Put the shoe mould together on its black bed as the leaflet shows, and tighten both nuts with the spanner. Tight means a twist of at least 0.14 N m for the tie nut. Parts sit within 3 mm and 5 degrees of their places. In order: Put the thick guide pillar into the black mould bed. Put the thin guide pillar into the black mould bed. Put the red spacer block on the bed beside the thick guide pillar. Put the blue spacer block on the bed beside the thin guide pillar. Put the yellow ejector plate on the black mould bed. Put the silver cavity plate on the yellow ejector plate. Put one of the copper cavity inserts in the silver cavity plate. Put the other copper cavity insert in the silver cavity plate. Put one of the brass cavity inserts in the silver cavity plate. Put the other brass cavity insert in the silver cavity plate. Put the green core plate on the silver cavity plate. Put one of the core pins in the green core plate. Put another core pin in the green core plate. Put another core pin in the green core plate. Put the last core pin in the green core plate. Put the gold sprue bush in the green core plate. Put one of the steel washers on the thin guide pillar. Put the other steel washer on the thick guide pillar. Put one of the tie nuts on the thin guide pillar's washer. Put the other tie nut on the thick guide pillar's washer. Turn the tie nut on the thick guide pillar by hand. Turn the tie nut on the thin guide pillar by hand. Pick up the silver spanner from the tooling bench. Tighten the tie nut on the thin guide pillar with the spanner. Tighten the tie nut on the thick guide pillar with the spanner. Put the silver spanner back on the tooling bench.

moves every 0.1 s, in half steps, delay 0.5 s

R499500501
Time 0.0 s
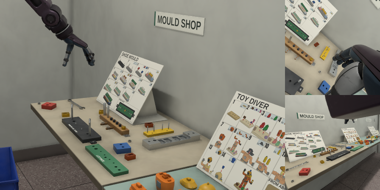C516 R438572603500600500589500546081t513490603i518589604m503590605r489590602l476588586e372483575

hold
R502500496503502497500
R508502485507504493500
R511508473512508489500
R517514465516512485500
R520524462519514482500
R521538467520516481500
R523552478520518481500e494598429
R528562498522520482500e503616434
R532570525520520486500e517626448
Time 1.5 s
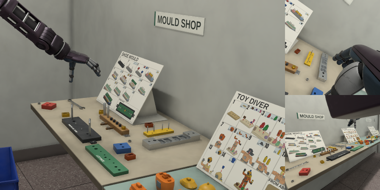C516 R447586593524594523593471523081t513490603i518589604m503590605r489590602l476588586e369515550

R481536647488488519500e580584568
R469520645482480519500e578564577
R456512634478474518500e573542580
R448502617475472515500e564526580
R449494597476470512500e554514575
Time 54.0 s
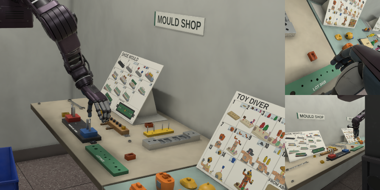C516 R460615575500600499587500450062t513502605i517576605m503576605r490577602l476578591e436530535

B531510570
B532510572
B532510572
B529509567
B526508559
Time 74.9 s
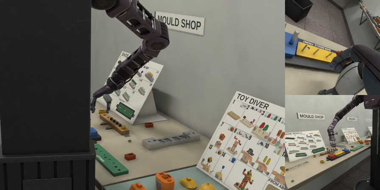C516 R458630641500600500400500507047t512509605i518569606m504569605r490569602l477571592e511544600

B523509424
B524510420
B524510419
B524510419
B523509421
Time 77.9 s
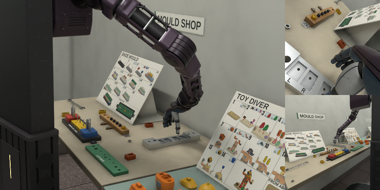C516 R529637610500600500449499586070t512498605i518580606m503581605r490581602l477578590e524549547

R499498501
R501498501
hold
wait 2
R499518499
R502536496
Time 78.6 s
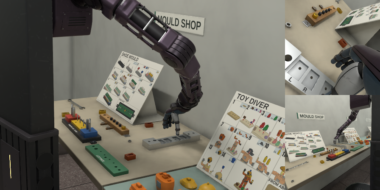C516 R530637610500600500449500586070t512498605i518580606m503581605r490581602l477578590e524549547

R499542496
R499536499
R497530500
R497520500
R499510501
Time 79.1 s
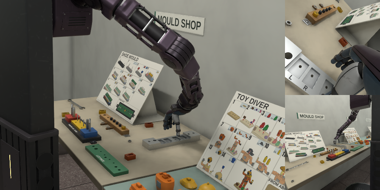C516 R530641610500600500449500586070t512498605i518580606m503581605r490581602l477578590e523552548

hold
hold
hold
Rt500505500i500497500m500495500r500495500l500494501
hold
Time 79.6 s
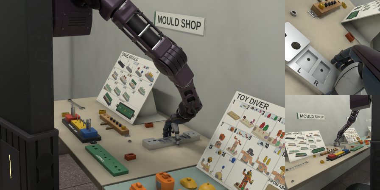C516 R530648610500600500449500586070t512498605i518580606m503581605r490581602l477578590e519557552

Ri500497500m500495500l500495501
Rt500504500i500497500m500495500r500495500l499499499
Rt500504500i500497500m500495500r500495500l499501499
Rt500504500i500497500m500495500r500495500l499502499
Rt500504500i500497500m500495500r500495500l499502498
Rt500499500i500497500m499500500r500495500
Ri500497500m500501500r500501500l499504499
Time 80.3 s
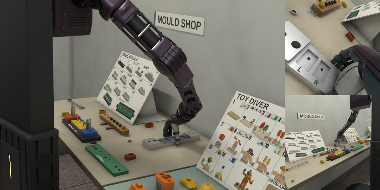C516 R530648610500600500449500586061t512503605i518577606m504575605r490576602l478570593e519557553

Ri500497500r500501500l500506499
Ri500496500
Rt500505500i500499500m500498500l500501500
Rt501517499i500493499m500495499r500498500l500499500
Rt502528496i500487499m500492499r500497500
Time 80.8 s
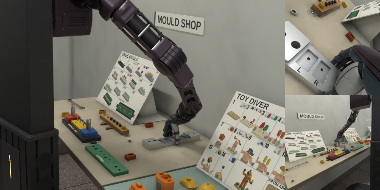C516 R530648610500600500449500586055t512505605i518572606m503572605r490571602l477570592e519557553

R497488500500502500500t502530494i500484498m500491498r500496500
R496472501t502531494i499482498m500489499r500495500l500499500
R487448507500508500500m500489498l500498500e531458466
R469428510500520500500e542436455
R454426510500528500500t501531493e542432460
R453444508501528501500e533442480
R460466507501522501500l500499500e525456504
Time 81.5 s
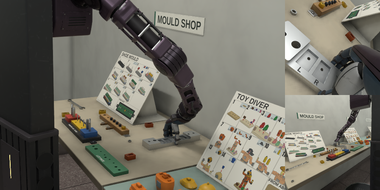C516 R530646610500600500449500586050t513508605i518571605m503571605r489571602l477573592e520556551

R466476507501518501500e518470510
R469478508500518503500e506488497
R463478507500518503500e488516473
R460478507500522500500t500531493l500499500
R443474512500532500500
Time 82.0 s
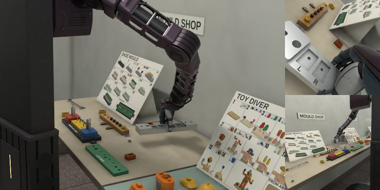C516 R522633612501600500466500594050t513508605i517571605m503571605r489571603l477571592e529541545

R427470516499546499500
R412466523500556497500
R399464527501568499500
R387462529501574499500
R386464528501574499500
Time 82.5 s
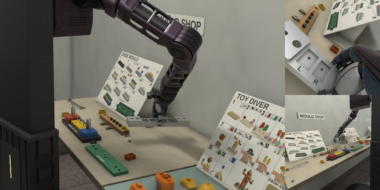C516 R513628614499600500483500599050t513508605i517571605m503571605r489571603l477570592e524547537

R386464530501572499500e347594542
R396468529503562500500e284584533
R422476519500548500500t499531493r501496499l500499500e270552518
R457488504497526500500e350518510
R484494501e447502505
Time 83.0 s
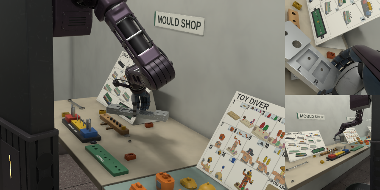C516 R489620619500600500538500593050t513508605i517571605m503571605r489571603l477569592e498570535

Re493500504
hold
B500500499
R494496503499500499500 B498504496
B494514489
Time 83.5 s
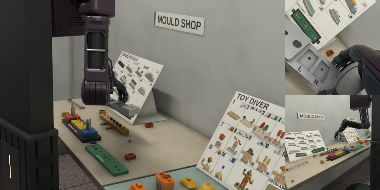C516 R470615624500600501573500569050t512508605i517571605m503571605r490571602l477568592e459582540

B488527479
R491496505 B483539470
B479548463
R493496501t502530493r500495500l500499500 B476554459
B476556457
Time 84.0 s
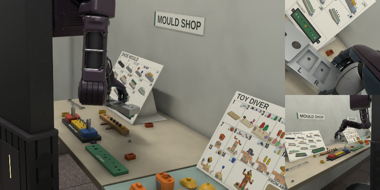C516 R470615624500600500573500568050t511508605i517571605m503571605r490571602l477568592e456582541

B477554458
B479549461
R504498502 B482542467
B486532475
B491520485
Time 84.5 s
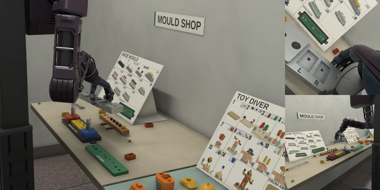C516 R449615629500600500582500557050t511508605i517570605m503571605r490571602l477568592e425582548

B496507494
hold
hold
hold
hold
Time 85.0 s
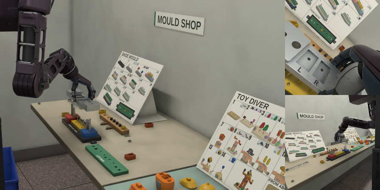C516 R435615635500600500588500548050t512508604i517571605m503571605r490571602l477567592e403582557

R496498504
R494508505e483500505
R496520507e470498509
R493530507e476498506
R496532504
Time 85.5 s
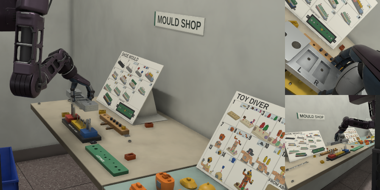C516 R436615634500600500588500548050t512508604i517571605m503571605r489571602l477567592e402582556

R497522503
hold
hold
hold
R500502500500498500500
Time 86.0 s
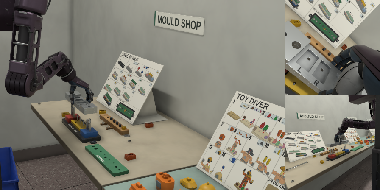C516 R434621635500600500588500548050t512508604i517571605m503571605r489571602l477567592e398581558

R501510499497496500500
R501514499
R501514501
R500514500
R500514503
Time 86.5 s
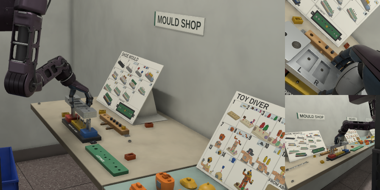C516 R434623635500600500588500548050t512508604i517571605m503571605r489571602l477567592e398581557

R501510501
hold
R500500503
hold
R497498503
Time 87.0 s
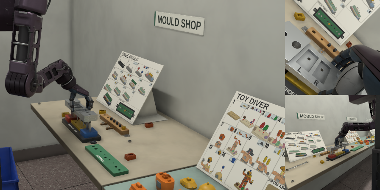C516 R435628635500600499587501549050t512508604i517571605m503571605r489571602l477567592e399581557

R496498501
R497500500
R499500499
R500506500
R500514503500500500500
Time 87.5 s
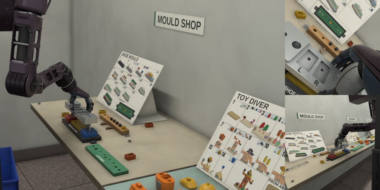C516 R435629635500600499587501549050t512508604i517571605m503571605r489571602l477567592e399581557

R500526503
R500532503
R500526503t502531493i501482497r499496500l500499500
R499514501
R499506501
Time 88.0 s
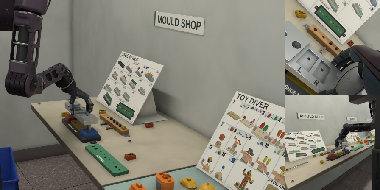C516 R435631634500600499587501549050t512508604i517571605m503571605r489571602l477567592e399581557

R499504501
hold
Rl500499500
hold
hold
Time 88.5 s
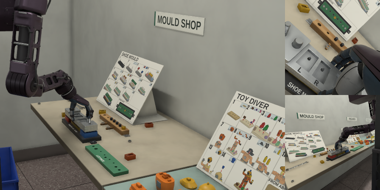C516 R435638635500600499587501549050t512508604i518570605m503571605r489571602l477567592e399582558

R500500503t501516498i500491499m500495499r500498500
Rt499500500i500499500m500499500r500499500l500501500
Rt500498500i500502500m500502500r500502500l500503500
Rt500497500i500504500m500504500r500505500l500505500
Rt501492500i500508500m500509500r500509500l500510499
Rt501494500m500506500r501505500
Rt501497500i500502500m500502500
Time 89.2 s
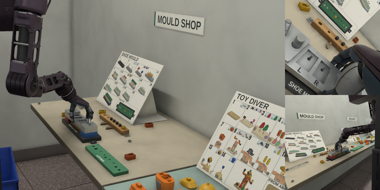C516 R435638635500600499587500549052t512506604i518571605m503571605r489571602l477566592e399582558

Rt500502500
R500494500
R499482501
R499472501t500501500
R499464501
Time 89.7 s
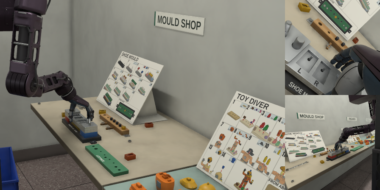C516 R435638635500600499587500549066t513499604i518578605m503578605r489578602l477577591e399582558

R501468501
hold
R499496501
R499500501
hold
hold
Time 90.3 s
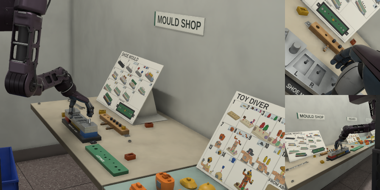C516 R435632635500600499587500549064t512501604i518577605m503578605r489578602l477577591e398581557

hold
hold
R501502504
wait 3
R500500500i500501500l501500500
Rt500497500i500504500m501502500r500494499l501499500
Rt500493500i501507500m501506500r500475492l502484502
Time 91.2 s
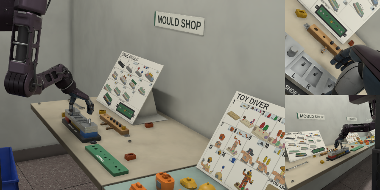C516 R435631635500600499587500549064t512501604i518577605m503578605r489578602l477577591e398581558

Rt500490499i501508500m502510500r501459474l505463492
Rt500491499i502508499m502510500r502464461l505457470
Rr502481463l503474460
Rr501496479l501492470
Rr500500495l500503487
Rr500500498l500501496
R503488497t500516501i500488501m500488500r500500498l500500497e510500493
R510468490l500500498
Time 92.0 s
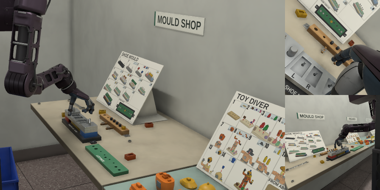C516 R435631635500600499587500549081t512490604i520588605m505588606r491535570l482533573e398581558

R528456471t500514501i500488500m500489500
R551460444500498500500t500505500i500490500m500488500
R569476421500496500500t500506500i500496500m500495500
R579492409500496500500t500504500i500495500m500495500
R582506403500496500500t500504500i500499500r500500499e564462407
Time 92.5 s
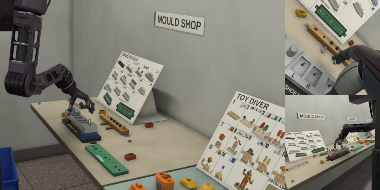C516 R435629634500600499587500549073t512497605i520582606m506583606r492534557l482533551e400581556

R582514403500496500500t501512499i499494500m500493499r500500498l500500499e564452410
R582520406t500504500i500498500m500497500r500500499l501500500e559448420
R582522406500498500500t501513498i499492499m500492498r500500498l500500499
R582524406500496500500t500494500i500501500m500502500r500500501l500500501
R582522403
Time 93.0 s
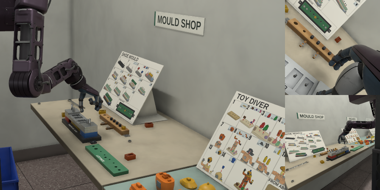C516 R451623616500600499586500551049t513509605i520570605m506571606r492534556l482533550e412576537

R584522405501496499500
R584524405
R570530417500498500500
R551540438
R532536464499498499500
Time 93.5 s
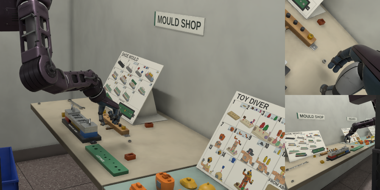C516 R472628591500600500584501554037t513516604i519566605m506566605r492534555l482533550e426561519

R515518486
R501504499
hold
hold
hold
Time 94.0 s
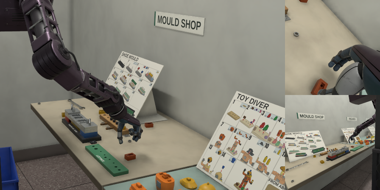C516 R490637570500600501583500556046t513510604i520568606m506569605r492534556l482533550e435554515

hold
hold
hold
hold
R497516503
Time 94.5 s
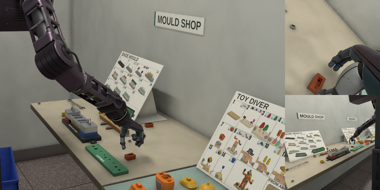C516 R490638569500600500583500556046t513510604i520568606m506569605r492534556l482533550e435554516

R496530501
R496536501500502500500
R499532501
R500524503
R500516503
hold
R499502501
hold
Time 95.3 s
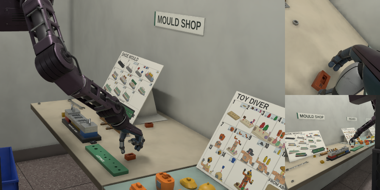C516 R490644568500600500583500556046t513510604i520568606m506569605r492534556l482533550e434558519

hold
Rt500506500i500495500m500495500
hold
Ri500495500m500495500
Rt500504500i500494500m500495500
Rt500504500i500494500m500495500
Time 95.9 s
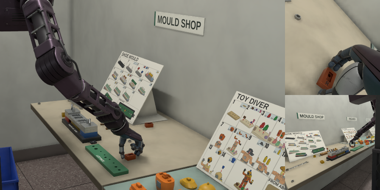C516 R490647569500600500583500556046t513510604i520568606m506569605r492534556l482533550e434559521

Ri500494500m500495500
Rt499500500i500498500m499500500
Rt500505499i500497499m500499499r500500499l501500499
Rt501510498i500495499m500497499r500500497l501500498
hold
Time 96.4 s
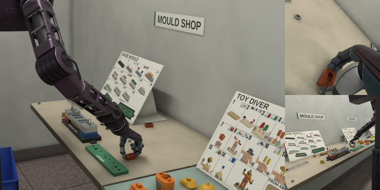C516 R490647569500600500583500556032t513516604i520561606m506561605r492534556l482533550e434559521

R500494503t501510498i499494499m500495499l501500498
R500482503r500500498l500500498
R500466500r500500498
R499450501r500500498l500500498
R499442501
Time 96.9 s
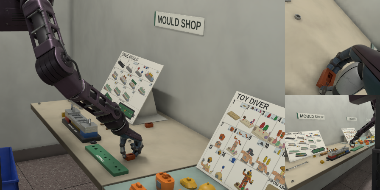C516 R490647569500600500583500556030t513517604i520560606m506560605r492534553l482533549e434559521

R499442501r500500498l500501498
R500456503
R500478503
Rt502509499r500501498l500501498
hold
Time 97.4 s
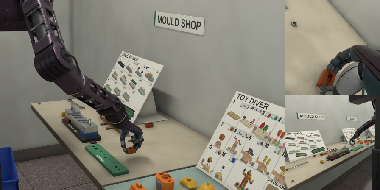C516 R490638569500600500583500556030t513517604i520559606m506560605r492533551l482533546e434554515

hold
B501503503
Rt500510498m499497499r500501499 B502513511
R498498504 B503528523
B503542534
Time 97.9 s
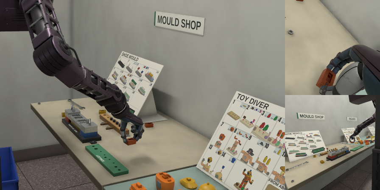C516 R490632569500600500583500556030t514517605i520559606m506560605r492534548l482535543e435551513

B504552542
B505557546
B505558547
B504554544
B503547538
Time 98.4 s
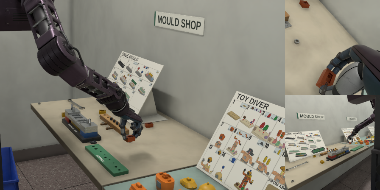C516 R487632585500600501579500561030t513517605i520559606m505560605r492535547l482535543e436551527

B503535529
B502521518
hold
hold
hold
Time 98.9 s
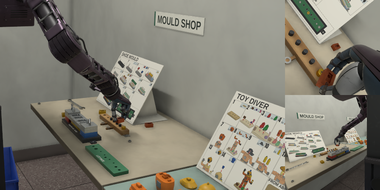C516 R474632632500600500568500573030t513517604i520559606m505560605r492535547l482535543e433550565

hold
hold
hold
hold
hold
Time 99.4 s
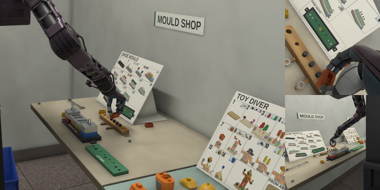C516 R471632639500600500566500575030t513517604i520559606m505560605r492535547l482535543e433550572

R478496494500506500500
R451490489500514500500
R423486479500522500500
R405482472500528500500
R395480467500530500500
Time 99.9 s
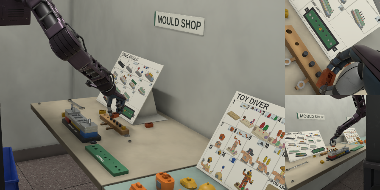C516 R471632640500600500566500575030t513517604i520559606m505560605r492535547l482535543e432551572

R394484466500532500500
R413500472499526499500
R438518481497518500500
R469518493499510501500
R489510500
